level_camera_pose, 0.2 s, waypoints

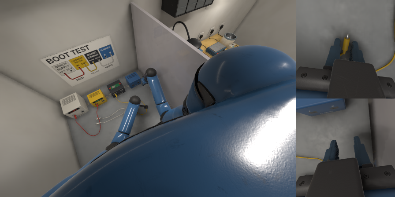R -28 722 529, -21 93 31, 83 0 56, 35. L -116 823 301, -12 99 3, 24 0 97, 24. Base. Camera 839, 0 89 46, 100 0 0
R493681382479593531583500556035 L471706325488599503524500597024 B500500500

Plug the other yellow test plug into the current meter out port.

hold
